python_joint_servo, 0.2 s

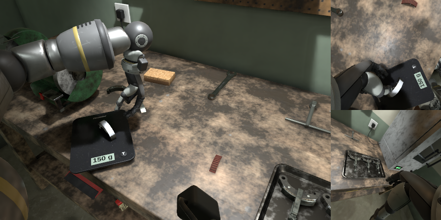R joints 135 18 -89 125 -105 96 -74, 519 47 216, 0 0 -100, 100 0 0, 81, tips 13 -10 103, 18 89 104, 3 90 105, -11 90 102, -24 88 86. L joints -42 76 70 94 89 -109 14, 355 558 93, -76 -30 -58, -54 -21 81, 27, tips 12 -31 104, 18 -70 105, 4 -70 105, -8 -34 55, -18 -33 50. Torso joints 163. Camera 400 34 497, 12 77 -63, 98 -19 -5
right.servo_j([2.364, 0.309, -1.555, 2.178, -1.841, 1.668, -1.287])
right.gripper.move(0.081)
right.move_thumb(0.013, -0.010, 0.103)
right.move_index(0.018, 0.089, 0.104)
right.move_middle(0.003, 0.090, 0.105)
right.move_ring(-0.011, 0.090, 0.102)
right.move_little(-0.024, 0.088, 0.086)
left.servo_j([-0.740, 1.334, 1.219, 1.636, 1.556, -1.904, 0.238])
left.gripper.move(0.027)
left.move_thumb(0.012, -0.031, 0.104)
left.move_index(0.018, -0.070, 0.105)
left.move_middle(0.004, -0.070, 0.105)
left.move_ring(-0.008, -0.034, 0.055)
left.move_little(-0.018, -0.033, 0.050)
torso.move(0.163)

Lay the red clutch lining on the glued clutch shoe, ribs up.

right.servo_j([2.364, 0.309, -1.556, 2.178, -1.842, 1.668, -1.287])
left.servo_j([-0.719, 1.353, 1.203, 1.712, 1.551, -1.840, 0.238])
left.gripper.move(0.029)
left.move_thumb(0.013, -0.020, 0.104)
left.move_index(0.020, -0.061, 0.105)
left.move_middle(0.006, -0.061, 0.105)
left.move_little(-0.017, -0.033, 0.049)
